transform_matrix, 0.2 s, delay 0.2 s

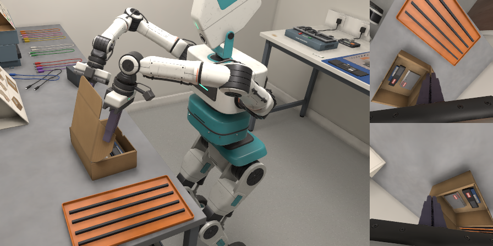R 593 -152 1010, 48 28 -83, -70 69 -18, 3. L 589 138 1059, 30 -5 -95, 71 68 19, 2. Base. Camera 886 1015 1708, -47 -70 -54, -85 51 8
right matrix: -0.521 -0.704 0.483 0.593 -0.672 0.687 0.276 -0.152 -0.526 -0.181 -0.831 1.010; gripper: 0.003
left matrix: -0.641 0.705 0.302 0.589 0.728 0.683 -0.049 0.138 -0.241 0.188 -0.952 1.059; gripper: 0.002
base: 0.000 0.000 0.000

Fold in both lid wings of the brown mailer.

right matrix: -0.698 -0.459 0.550 0.582 -0.438 0.881 0.180 -0.138 -0.567 -0.115 -0.816 1.007
left matrix: -0.831 0.461 0.311 0.581 0.474 0.880 -0.039 0.126 -0.291 0.115 -0.950 1.057; gripper: 0.003
